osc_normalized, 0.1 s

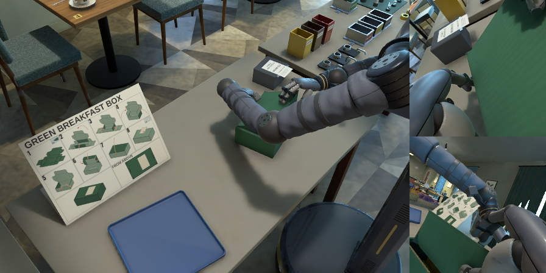R 388 -27 139, 30 70 -65, 53 44 72, 44, tips 18 18 124, 24 76 125, 6 76 126, -10 41 64, -21 39 59. L 528 12 57, -13 -9 -99, -11 99 -7, 96, tips 15 12 123, 23 -107 124, 6 -107 125, -10 -40 66, -22 -40 59. Base. Camera 37 1020 1071, 39 -57 -72, -82 -57 0

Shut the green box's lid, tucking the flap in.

[-0.001, -0.001, -0.003, 0.001, -0.001, 0.005, 0.05, 0.000, 0.000, 0.000, 0.000, 0.000, 0.000, 0.000, 0.000, 0.000, 0.000, 0.000, 0.000, 0.000, 0.000, 0.000, 0.000, 0.000, 0.000, 0.000, 0.000, 0.000, -1.00, 0.000, 0.000, 0.000, 0.000, 0.000, 0.000, 0.000, 0.000, 0.000, 0.000, 0.000, 0.000, 0.000, 0.000, 0.000, 0.000, 0.000, 0.000]
